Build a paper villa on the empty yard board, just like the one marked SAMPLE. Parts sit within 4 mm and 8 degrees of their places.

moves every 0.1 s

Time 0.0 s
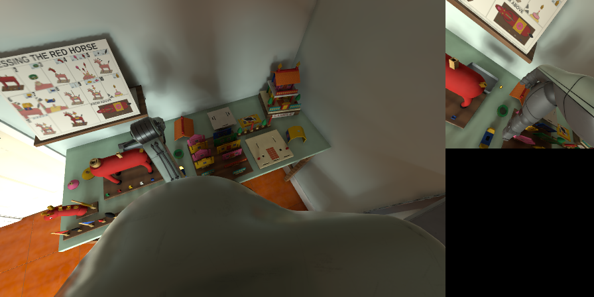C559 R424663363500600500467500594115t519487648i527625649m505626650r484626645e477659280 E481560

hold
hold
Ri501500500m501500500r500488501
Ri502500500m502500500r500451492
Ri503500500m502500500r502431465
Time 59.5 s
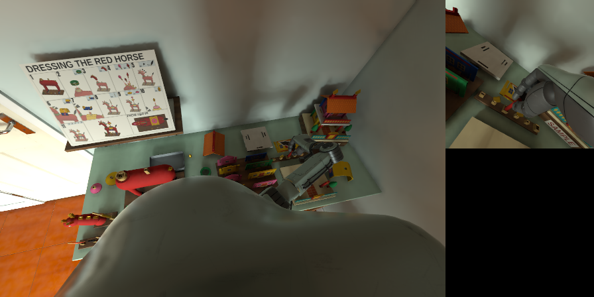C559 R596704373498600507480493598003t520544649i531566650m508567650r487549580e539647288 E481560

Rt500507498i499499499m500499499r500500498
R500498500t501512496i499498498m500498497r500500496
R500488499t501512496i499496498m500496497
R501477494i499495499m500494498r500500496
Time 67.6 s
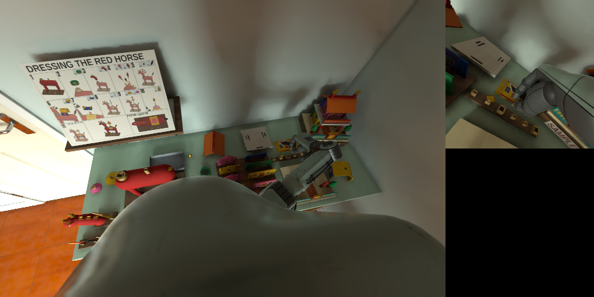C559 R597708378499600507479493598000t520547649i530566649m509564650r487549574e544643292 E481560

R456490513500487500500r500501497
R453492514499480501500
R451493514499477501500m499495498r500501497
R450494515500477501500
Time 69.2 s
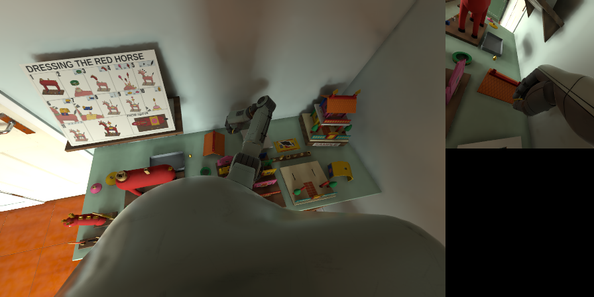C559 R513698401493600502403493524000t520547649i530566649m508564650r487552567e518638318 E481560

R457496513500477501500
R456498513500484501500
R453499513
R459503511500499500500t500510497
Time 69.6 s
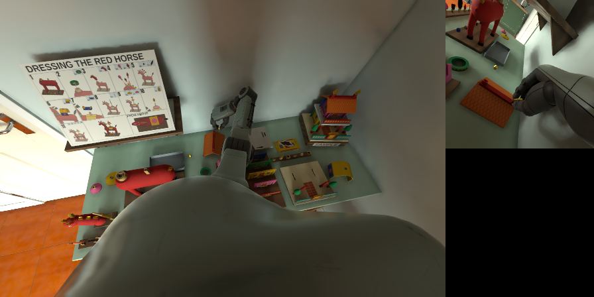C559 R493697407492600499400492500000t520547649i530566649m508564650r487552567e510629329 E481560

R472509507
R486510504
R495505502
hold
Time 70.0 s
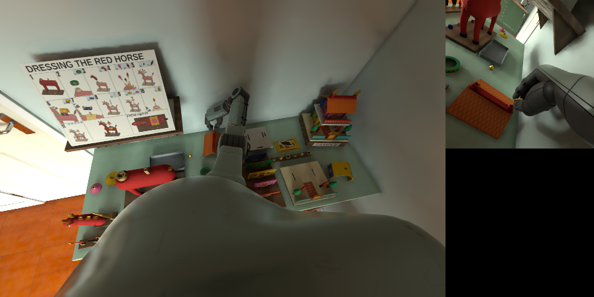C559 R484700409492600499400492500000t519547649i530566650m508564650r487552567e507627331 E481560

hold
hold
R501501501501497500500
R501502501501495500500
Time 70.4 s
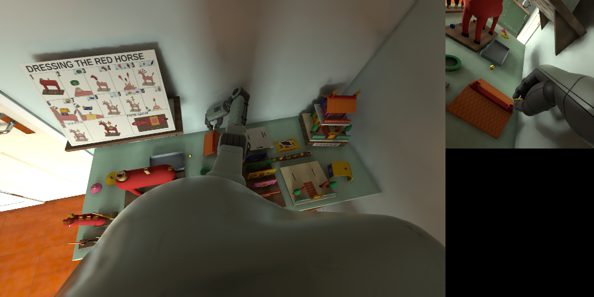C559 R485700409492600500400492497000t519547649i530566650m508564650r487552567e507627332 E481560

R500502501500496500500
R500504500
R500504500
R500505500
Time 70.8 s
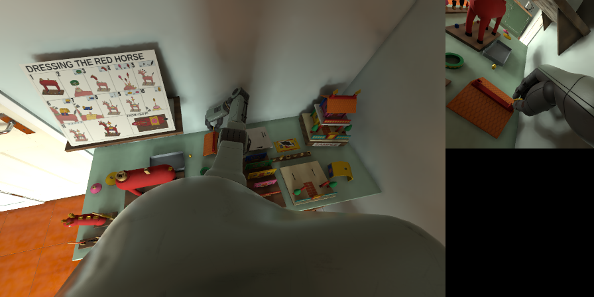C559 R485702409492600500400492494000t519547649i530566650m508564650r487552567e507623335 E481560

R500504500
R500504500
R500505500
R500505500
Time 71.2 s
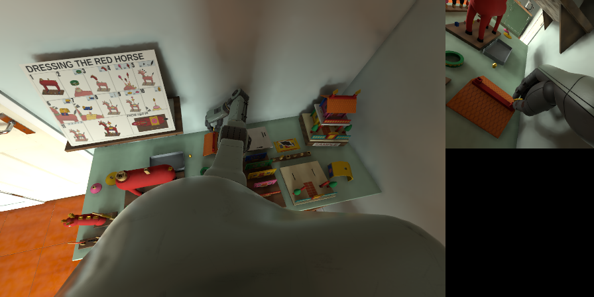C559 R485704409492600500400492494000t519547649i530566650m508564650r487552567e507622336 E481560

R500505500
R500504500
R500502500
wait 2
Rt500505499i500498500m500497499
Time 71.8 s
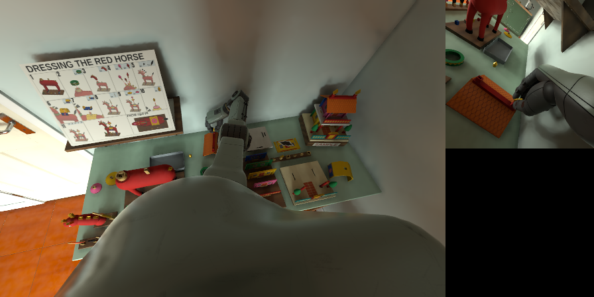C559 R485706409492600500400492494000t519547649i530566650m508564650r487552567e507620337 E481560

R500499500t501500500i500499500m500499500
Rt500499500i500501500m500501500
R500500500
Rt500500499i500501500m500501500
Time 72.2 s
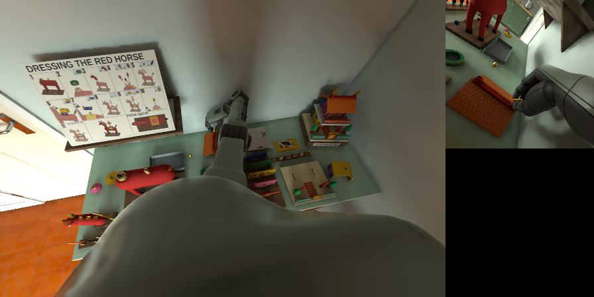C559 R485706409492600500400492494002t520546649i530567650m508565651r487552567e507621337 E481560

Rt500499500i500502500m500502500
Rt500495500i500505500m500505500r500500501
Rt500494500i500506500m500507499r500498506
Ri500504500r500497508
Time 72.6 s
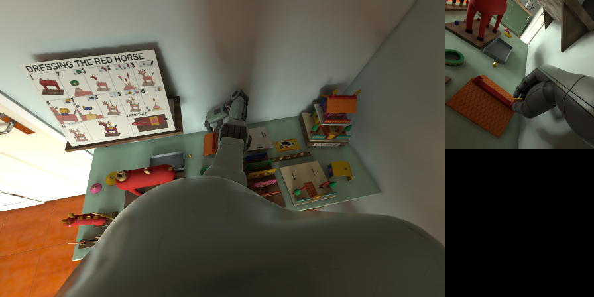C559 R485706409492600500400492494011t520542649i530572650m508570650r487551569e507620337 E481560

Ri500501500r500497508
Rr500499506
R500493500r500500504
R500483500
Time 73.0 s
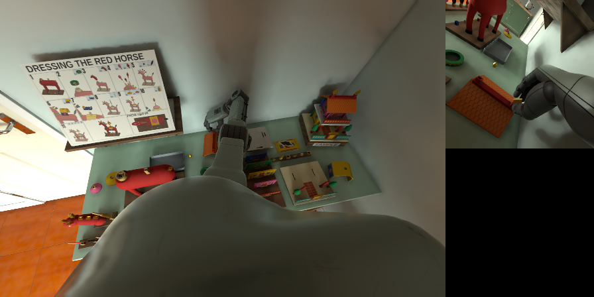C559 R485704409492600500400492494015t520539649i530573650m508573650r487548578e507622336 E481560

R506478497
R520477492
R532482487500503500500
R536490485499511501500
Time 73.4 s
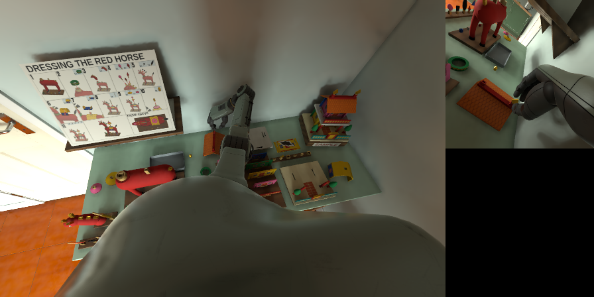C559 R493695407493600501400493496015t520539649i530573650m508573650r487548579e510630329 E481560

R536498484499518501500
R540501483499522500500
R545502481500525500500
R548503481500524500500
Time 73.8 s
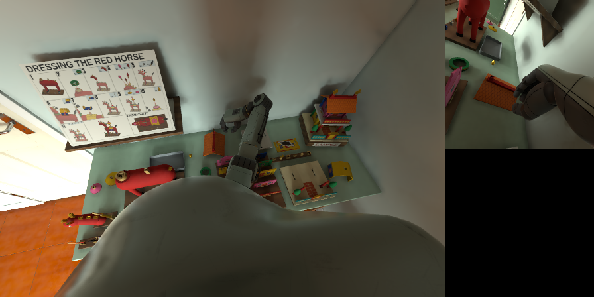C559 R508694401492600502403492523015t520539649i530573650m508573650r487548579e516642314 E481560

R549505480499522500500
R549505481499521500500
R548504481500520499500
R548504481500520499500
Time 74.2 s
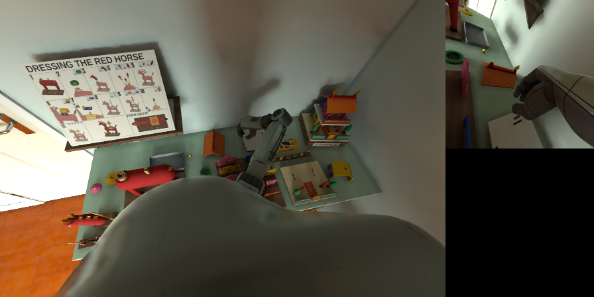C559 R532696391493600505418492557015t520539649i530573650m508573650r487548579e521648301 E481560

R547504480500520499500
R546504481500521499500
R545504482499523499500
R542505483499525500500
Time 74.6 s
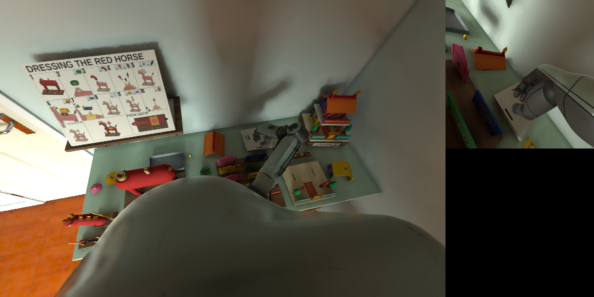C559 R552698383495600506441492581015t520539649i530573650m508573650r487548579e524652291 E481560

R539504485500527499500
R537504485500526499500
R536505485500523499500
R540507484500514499500
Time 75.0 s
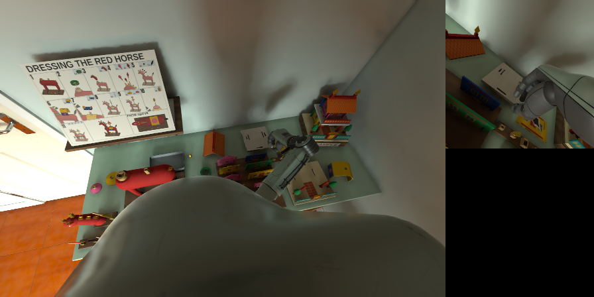C559 R570700377497600507476492597015t520539649i530573650m508573650r487548579e524655284 E481560

R543509484
R534513487
R521515492
R509510497
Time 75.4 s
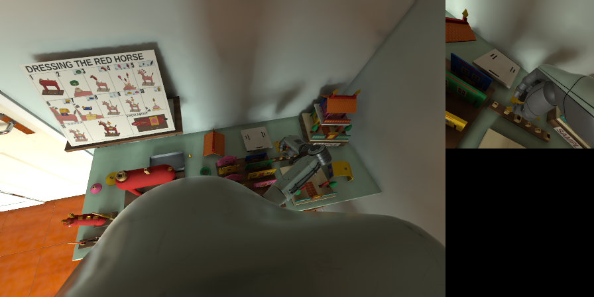C559 R584705371498600508480492598015t520539649i530573650m508573650r487548579e530653283 E481560

R502503499
hold
hold
R500507502
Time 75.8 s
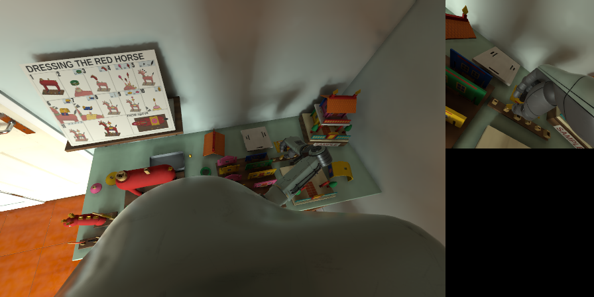C559 R585706371498600507480492598015t520539649i530573650m508573650r487548579e531653284 E481560

R499514502499500499500
R499517501
R499518500t500501500i500499500m500499500
R500518500t500505500i500496500m500495500
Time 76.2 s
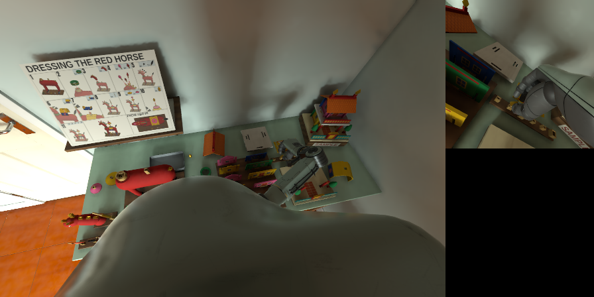C559 R585713371499600506480494598014t520540649i530573650m508573650r487548579e531652284 E481560

R500515500i500495500
R500508500t500505500i500495500m500495500
R500502500t500504500i500495500m500495500
Rt499504500i500495500m500495500
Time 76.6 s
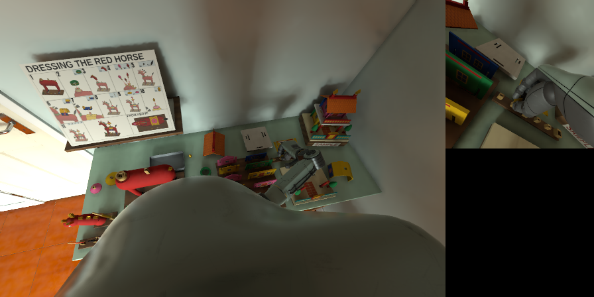C559 R585717371499600507480493598002t520545649i531567650m508566650r487548579e531652284 E481560

Rt499502500i500495500m500495500
Rt500504498i500499499m500499499
Rt501508497i499498498m499498498r500500497
R500499500t501511496i499498498m499497497r500500496
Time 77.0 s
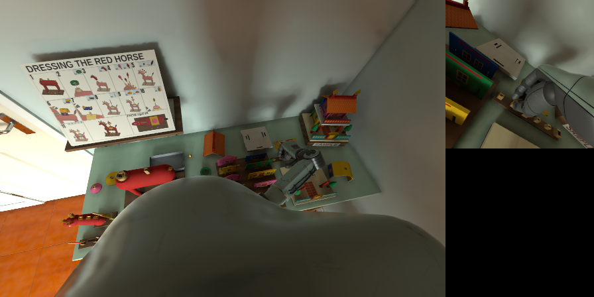C559 R585717371499600507480493598000t520546648i531565650m508565650r487548578e531652284 E481560

R500488500i499496499
R498475500m500496498r500500497
R488465501i499495498r500500497
R476463503r500500497
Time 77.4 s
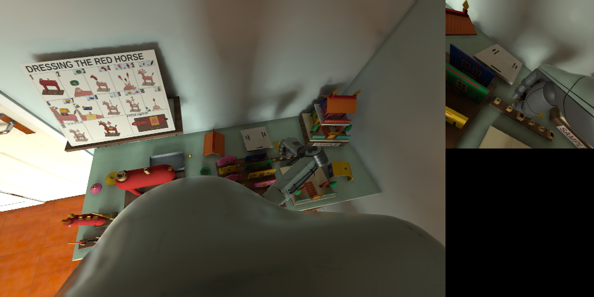C559 R583708372499600507480493598000t520547648i531565650m508565649r487548574e528653283 E481560

R463469504r500501497
R455479505500497501500
R457487505500487501500r500501497
R461492505500477501500
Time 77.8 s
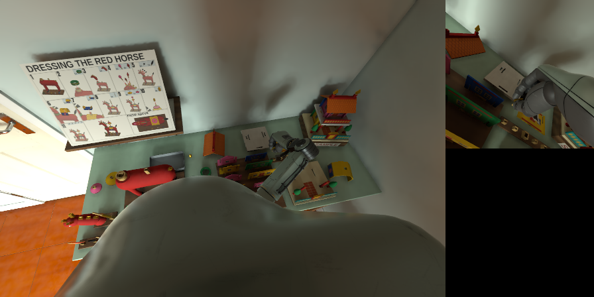C559 R566698373499600507472493596000t520547648i531565649m508565649r487549570e521657281 E481560

R462495505500472501500
R459497505499472501500r500501498
R454498505499473501500
R450498505500475501500
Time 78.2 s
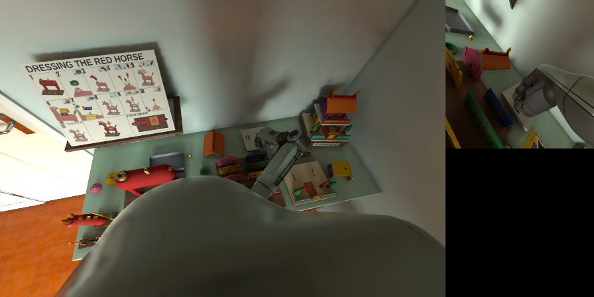C559 R547696375497600505436494577000t520547648i531565649m508565649r487551568e520655285 E481560

R448499506500477502500
R448499506500479502500
R449499506500478501500
R450499506500476501500
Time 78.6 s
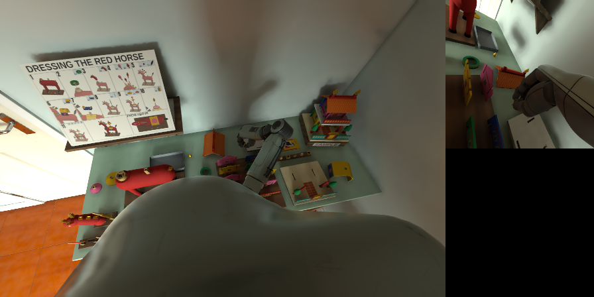C559 R525695377495600504414494551000t520547648i531565649m508565649r487551567e515655290 E481560

R452499505500474501500
R456500505500472501500
R459500505500473501500
R460501505500476501500
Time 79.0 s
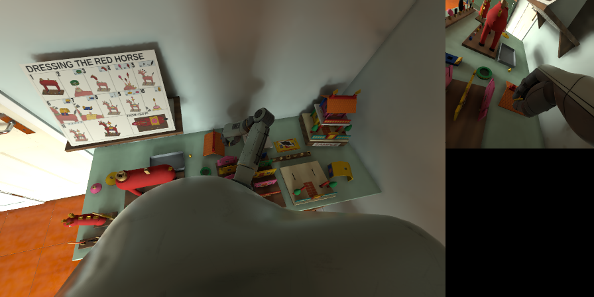C559 R505695379494600502401493514000t520547648i531565649m508565649r487551567e511652299 E481560

R456502505500485501500
R454504505
R464510503
R478513502
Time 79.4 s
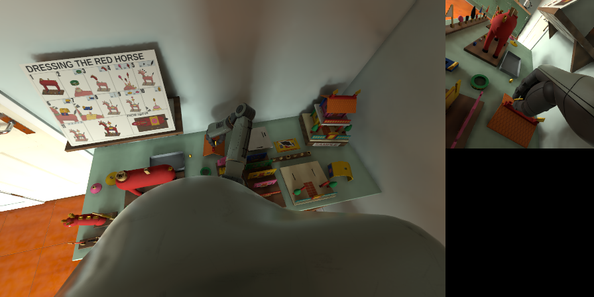C559 R487698381493600500400493500000t520547648i531565649m508565649r487551567e505651302 E481560

R490509501
hold
hold
hold
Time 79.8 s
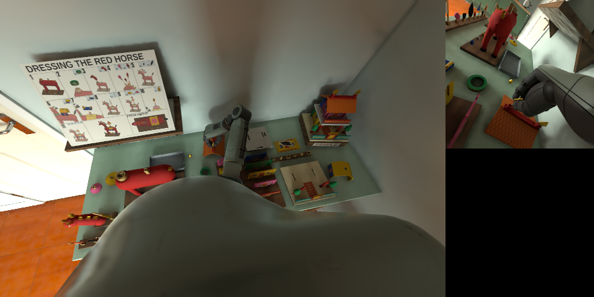C559 R484700381493600500400493500000t520547648i531565649m508565649r487551567e504652301 E481560

hold
R501502499500498501500
R501504498500497501500
R500505499
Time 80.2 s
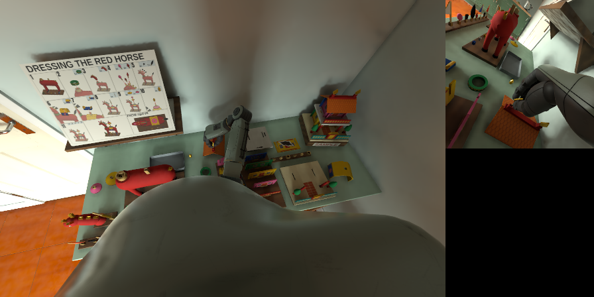C559 R485701380492600500400492499000t520547648i531565649m508565649r487551567e504652302 E481560

R499505499
R500505499
R500506500
R500506500
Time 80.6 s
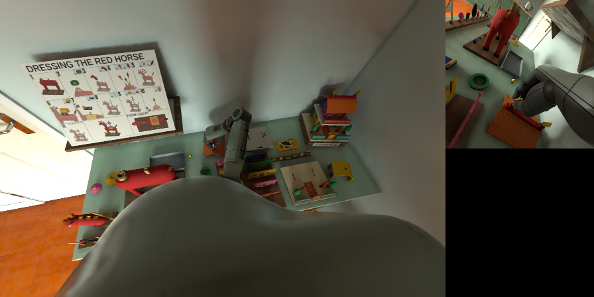C559 R485703380492600500400492498000t520547648i531565649m508565649r487551567e504652302 E481560

R500505500
R500505500
R500505500
R500503500
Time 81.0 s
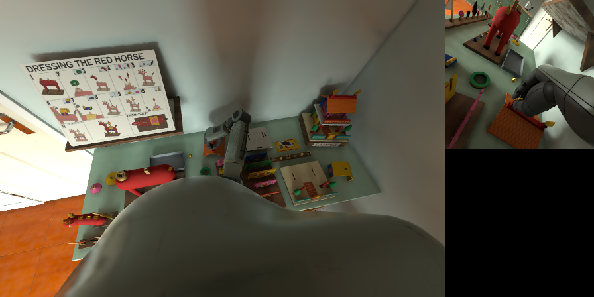C559 R485706380492600500400492498000t520547648i531565649m508565649r487551567e504652301 E481560

hold
Rt502509497r500501500
hold
Rt502507498i499497499m499497499
Rt500502500i500499500m500499500
